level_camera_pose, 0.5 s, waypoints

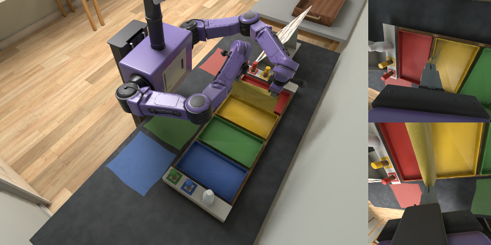R 251 799 808, 15 96 22, -55 26 -79, 1. L 410 799 698, 14 97 21, -55 26 -79, 2. Base. Camera 1800, -2 83 56, 100 3 0
R563700452515596522445526421001 L603700425514597521445526421002 B500500500

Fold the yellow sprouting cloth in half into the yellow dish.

R565707451515596522445526421001 L605707424515596521445526421000
